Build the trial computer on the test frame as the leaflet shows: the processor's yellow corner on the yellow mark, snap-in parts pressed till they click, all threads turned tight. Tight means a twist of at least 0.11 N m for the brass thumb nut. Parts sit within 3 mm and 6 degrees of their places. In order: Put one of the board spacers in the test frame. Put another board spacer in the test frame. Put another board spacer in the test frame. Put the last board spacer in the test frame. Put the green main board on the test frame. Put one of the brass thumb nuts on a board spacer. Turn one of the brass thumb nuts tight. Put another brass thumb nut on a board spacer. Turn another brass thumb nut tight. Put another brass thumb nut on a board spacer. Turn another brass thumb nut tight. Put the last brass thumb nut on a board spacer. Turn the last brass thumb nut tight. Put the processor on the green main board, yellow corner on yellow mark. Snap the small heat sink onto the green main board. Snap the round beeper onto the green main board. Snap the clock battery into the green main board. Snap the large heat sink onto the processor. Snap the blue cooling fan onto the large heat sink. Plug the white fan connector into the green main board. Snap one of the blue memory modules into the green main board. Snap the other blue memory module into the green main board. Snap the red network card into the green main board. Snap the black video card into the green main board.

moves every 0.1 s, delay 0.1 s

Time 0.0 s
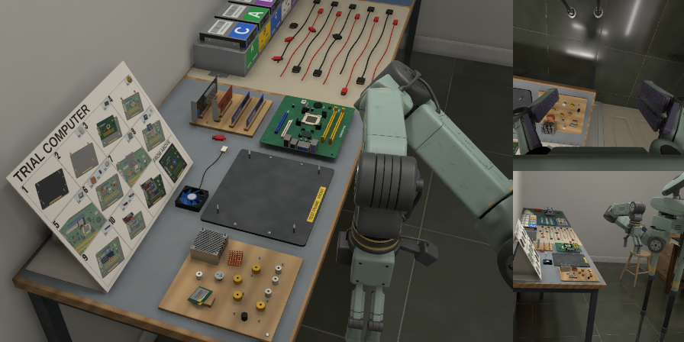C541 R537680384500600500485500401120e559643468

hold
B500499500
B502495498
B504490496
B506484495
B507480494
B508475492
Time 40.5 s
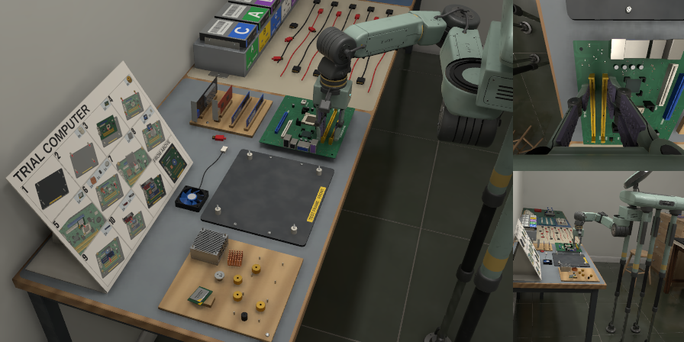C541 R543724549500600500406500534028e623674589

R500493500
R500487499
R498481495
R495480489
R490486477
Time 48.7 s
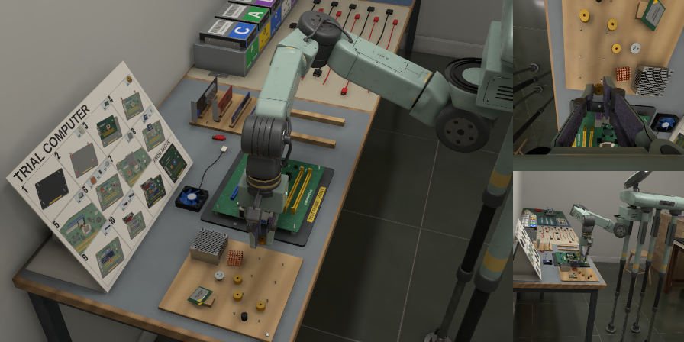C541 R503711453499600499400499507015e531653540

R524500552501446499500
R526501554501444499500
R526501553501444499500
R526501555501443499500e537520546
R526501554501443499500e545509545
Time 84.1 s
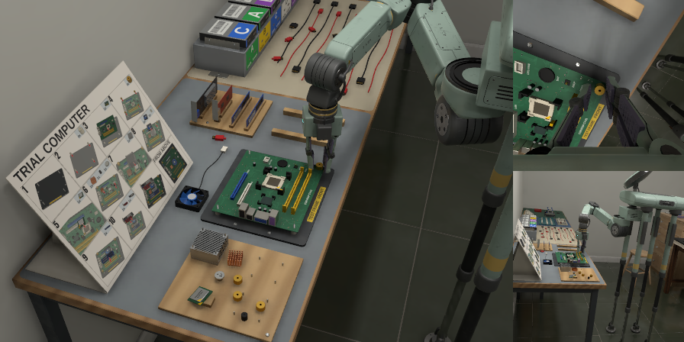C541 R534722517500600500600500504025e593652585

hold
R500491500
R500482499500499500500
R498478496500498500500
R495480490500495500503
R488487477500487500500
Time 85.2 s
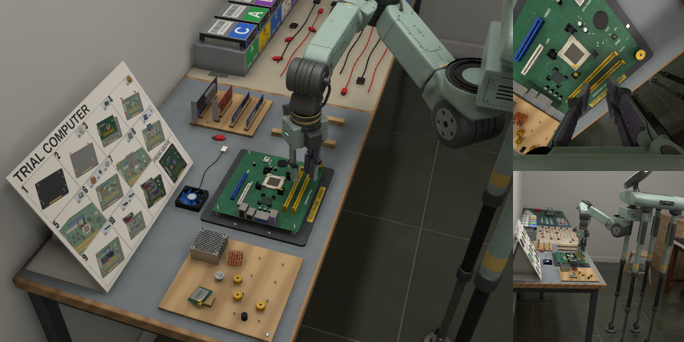C541 R520713492501600501585499552028e561648572

R470500445499469501500
R470500445499469501500
R470500444499469501500
R470500445499470501500
R470501446499470501500
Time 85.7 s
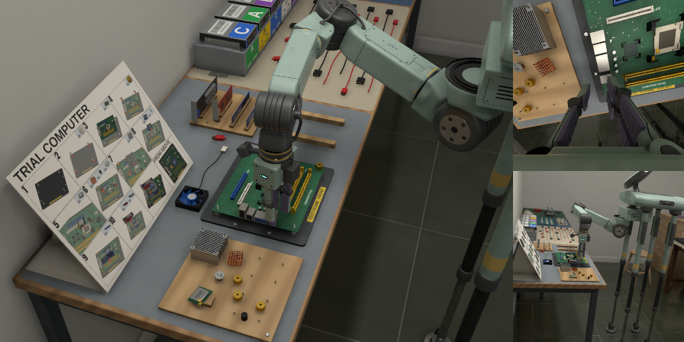C541 R504713463500600500545500589028e535652547

R470502446500470501500
R471510448500471501500
R474517453499473500500
R480520465499480501500
R487516479499488501500
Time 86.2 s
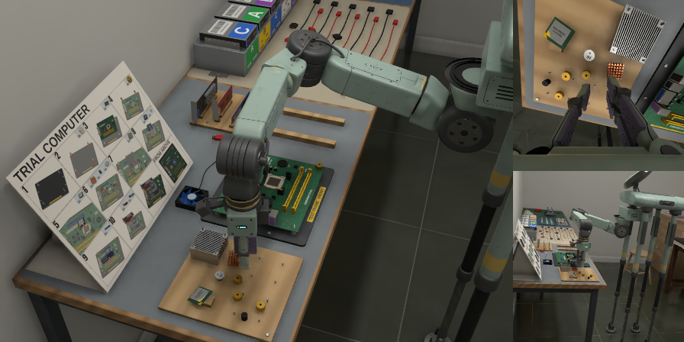C541 R490719437501600501497500600028e522659522

R493509490499494501500
hold
hold
hold
R500505501
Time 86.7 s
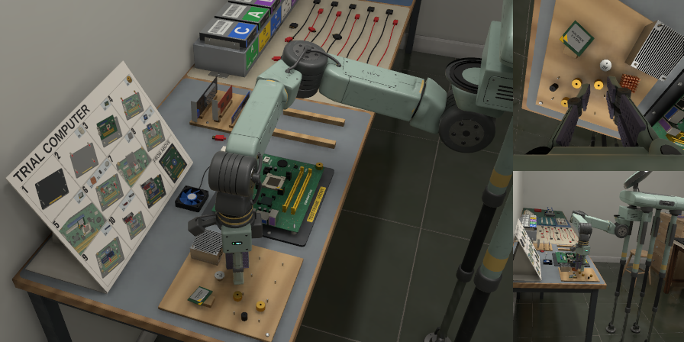C541 R488721435500600500492500600028e521660519

R500510500
R499512500
R499510500e498508499
R500506500e499506501
Re500502501
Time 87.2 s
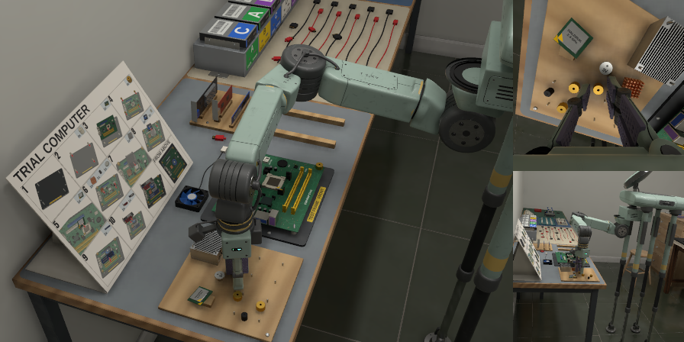C541 R488726435500600500492500600028e521663520

R500500500500500501500
R500500501501500501472
hold
R500500500500500500500
hold
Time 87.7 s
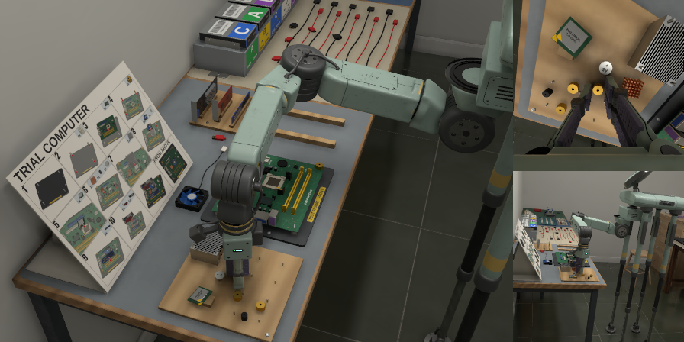C541 R488726435499600500492500600016e521663520

hold
hold
hold
hold
hold
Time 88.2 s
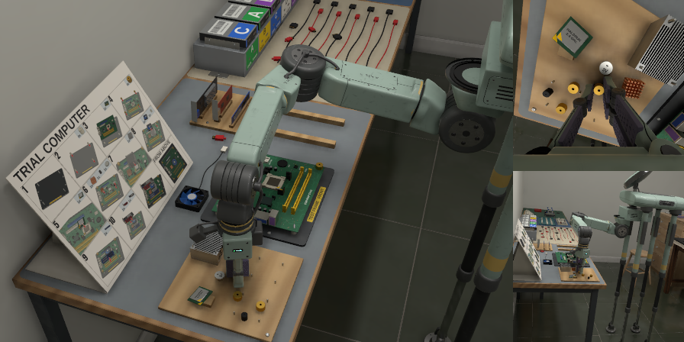C541 R488726435499600500492500600016e521663520

hold
R500491500
R500481501500499500500
R500469507500493500500
R500465516500484499500
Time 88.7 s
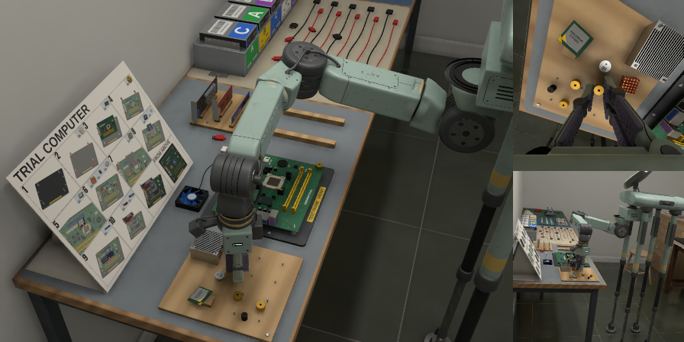C541 R488719436499600500488500599015e522660520

R501473531500469499500
R502488542500457499500
R502497550500449500500
R502500554501445500500
R502500556501443499500e518515544
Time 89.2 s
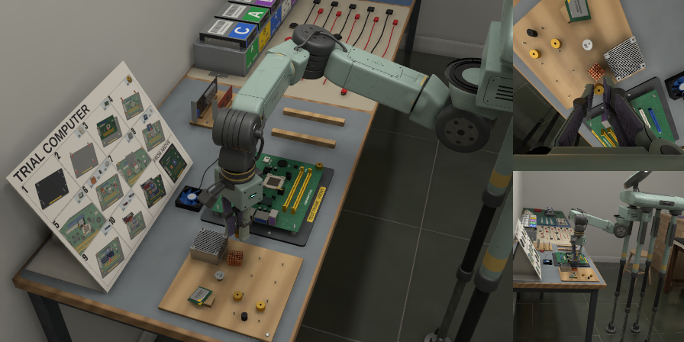C541 R489711458499600499422499563015e528660540

R502500556501442499500e520517542
R501501554501443499500
R502501554501443499500
R502500555501442499500
R502500556500442499500
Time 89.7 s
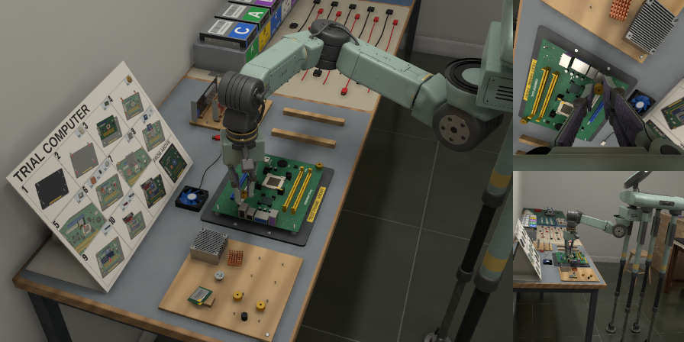C541 R491711488500600500407500463015e541668561

R502500555500443500500
R502500556500442500500
R502500554501443500500
R501501552501445500500e530495522
R501507549501448500500e532483520
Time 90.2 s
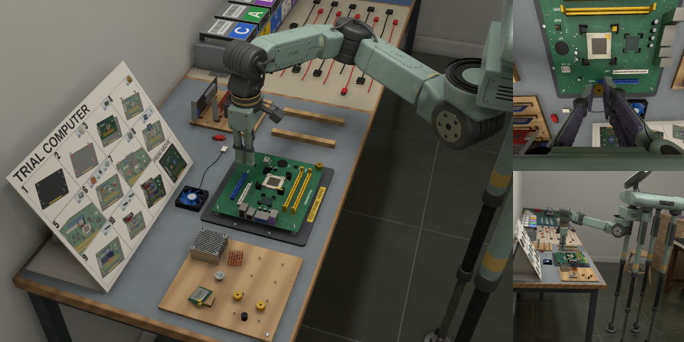C541 R492712517500600500483499401015e558672575

R502513545500453500500e529492517
R501517535500463500500
R500516522500476500500
R500509510501488500500
hold
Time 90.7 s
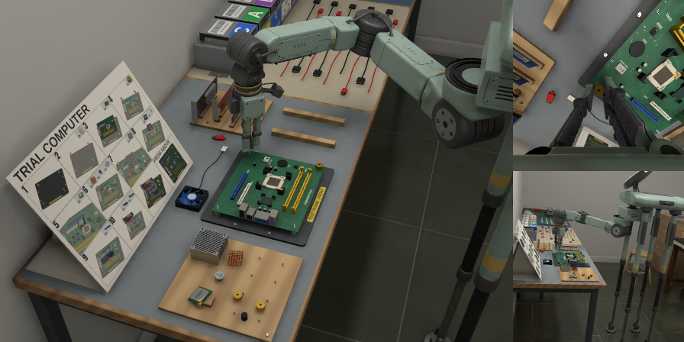C541 R492718532500600500539500408015e567673581

hold
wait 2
R500501500
R499502500
R499504500
R500506500
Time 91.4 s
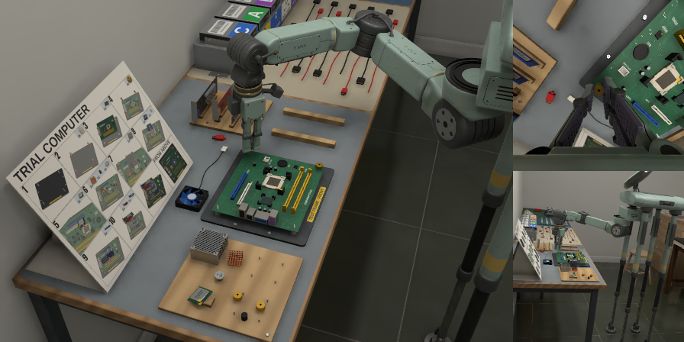C541 R492719532500600500539500408015e567673581

R500507500
R500506500
R500504500
hold
hold
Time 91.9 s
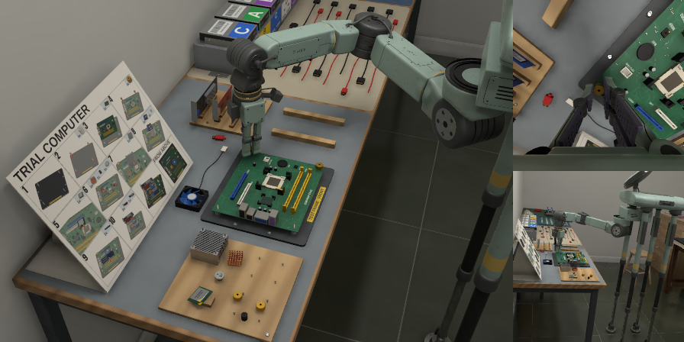C541 R492722532500600500539500408015e567674581

R501500500500523500500
R501500500500546500500
R501500500500556500500
R501500500500557500500
R501500500500557500500
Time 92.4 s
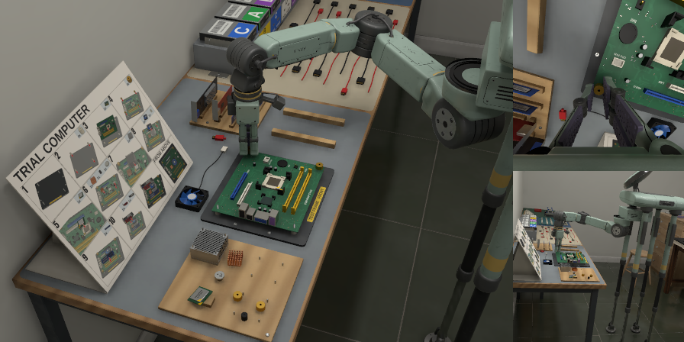C541 R492722533500600500479500402015e568672581

R501500500500558500500
R501500499500557500500e502497501
R500500499500556500500
R500501499500557500500
R500501499500556500500
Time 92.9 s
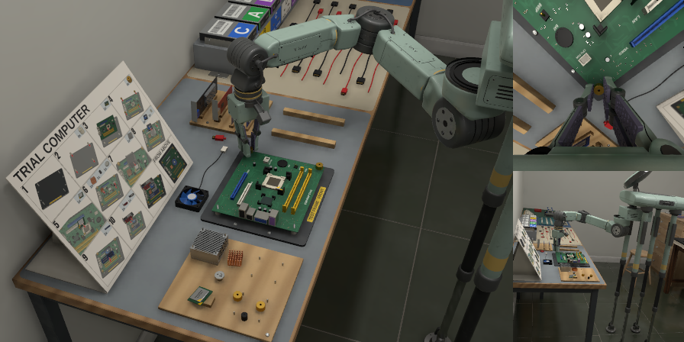C541 R493722533500600500405500469015e568669581

R500501499501557500500
R500501499501556500500
R500501499500556500500
R499501499500557500500
R499501499500557500500e500495499
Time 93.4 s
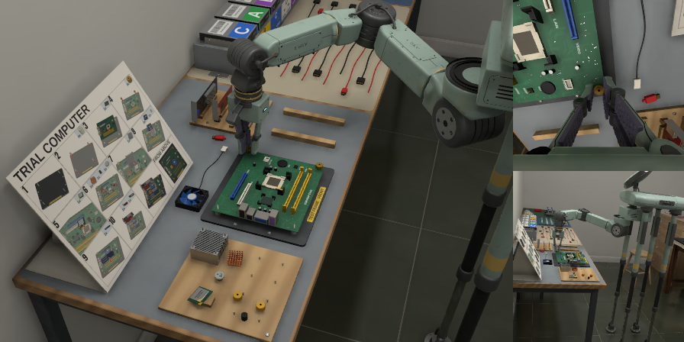C541 R493722532500600500424500565015e569665581

R499501500500557501500
R499501500500556501500
R499501500500557500500
R499501500501556500500
R499501500501556500500
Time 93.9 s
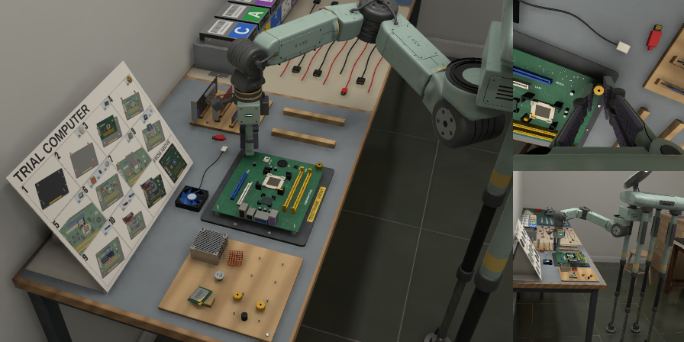C541 R493722532500600500518500598015e569660580

R499501500501556500500
R499501501501556500500e500492498
R499501501501557500500
R500501501500557500500
R500501501501556500500
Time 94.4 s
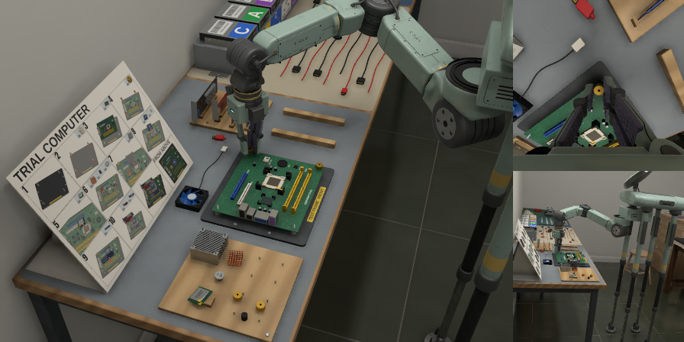C541 R492722532500600500593500536015e570655579

R500501501501557500500
R500501501501556500500
R500501501500553500500
R500501501500534500500
hold
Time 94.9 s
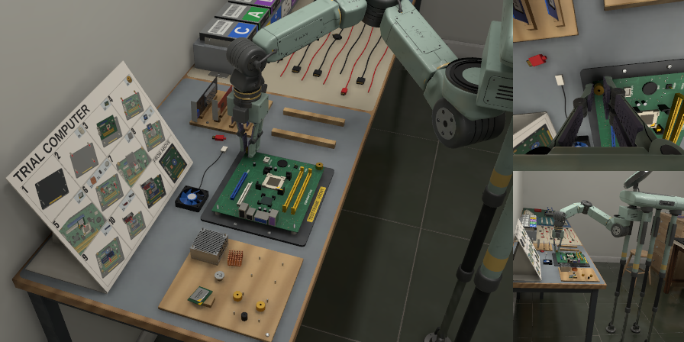C541 R492722532500600499582500443015e570648577

hold
hold
R500501500501500500510
R500501500501500500508
R500500500
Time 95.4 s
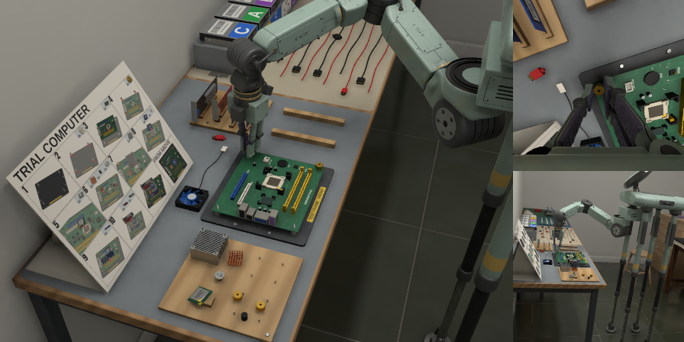C541 R492722532500600500579500439021e570648576

hold
R500499500500486500500
R500500500500463500500e500513505
R500500500499446500500
R500501500499441499500
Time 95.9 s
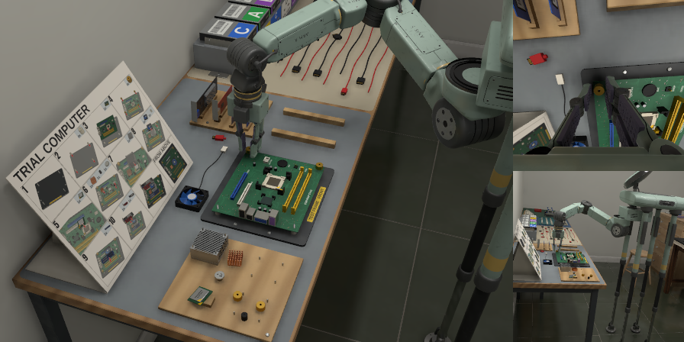C541 R492722532500600500598500480024e570652578

R500500500500440500500
R500500499500440500500
R500500499500440500500
R500500499500440500500
R500500500500440500500
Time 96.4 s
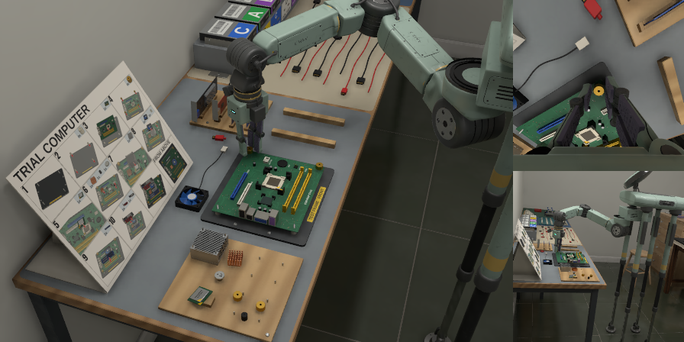C541 R492722532500600500563500578024e569658580

R500500500500439500500
R501501500500440500500
R500500500500441500500
R500500500500440500500e499513502
R500500500500439499500
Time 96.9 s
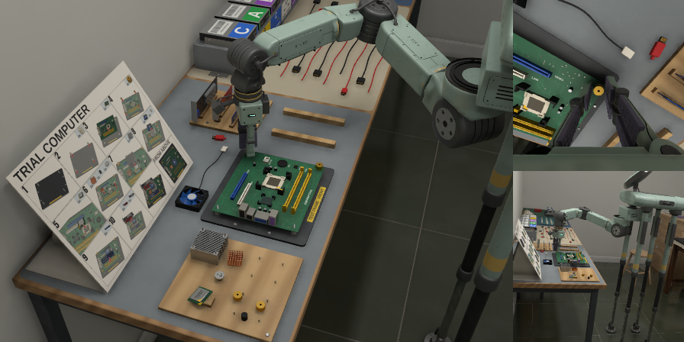C541 R492722532500600500471500596024e569662580

R501501500500438500500
R500500500500440500500
R500500500500440500500
R500500500500440499500
R500500501500439499500
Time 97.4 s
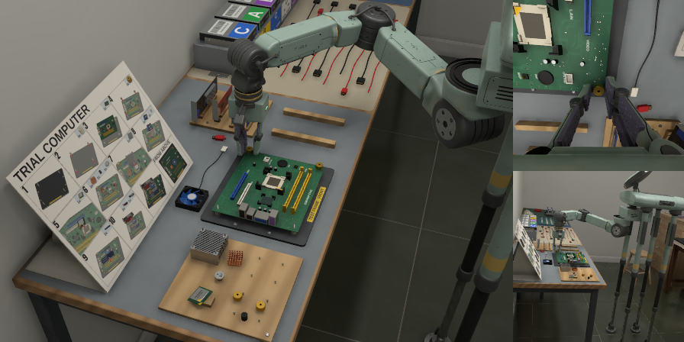C541 R493722532500600500400500505024e568668581

R500500501500441500500
R500500500500439500500
R500500500500440500500
R500500500500440500500
R500500501500440500500
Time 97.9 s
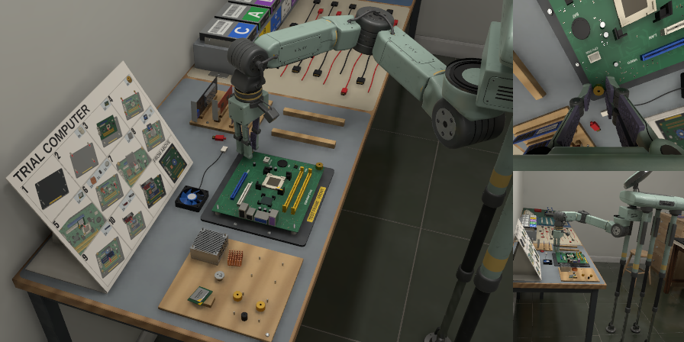C541 R493722532500600500450500414024e568672581

R499500500500440499500e498509500
R499500500500440499500
R500501500500453500500
R500500500500477500500
R500500500
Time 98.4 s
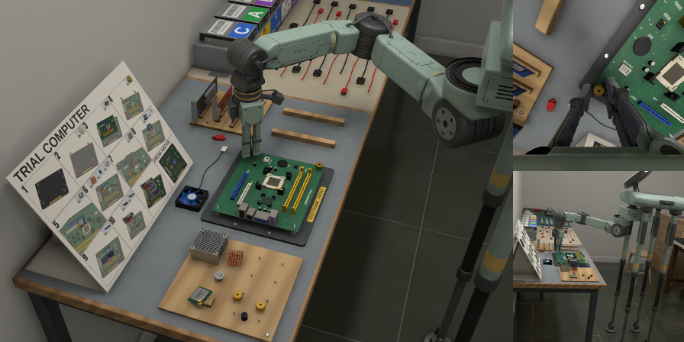C541 R492722533500600500533500406024e567674581

hold
R500500500500500500500
hold
hold
R500500500500500500477
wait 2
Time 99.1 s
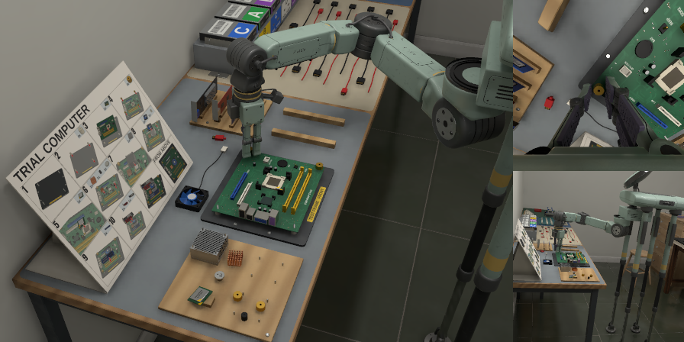C541 R492722532500600500534500406020e567674581

hold
hold
hold
hold
hold
